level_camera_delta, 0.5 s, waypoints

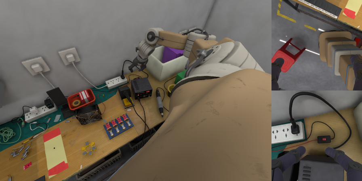R 6 553 639, -21 92 34, 95 10 30, 38, tips 0 -30 147, 0 25 147. L -378 348 -160, 0 100 0, 57 0 82, 126, tips 0 75 146, 0 -74 147. Base. Head -55 50. Camera 687, 0 77 64, 100 0 0

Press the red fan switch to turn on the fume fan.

R495524508503492500494t500505500i500499500 L500500500500500500500 B500500500 E502500
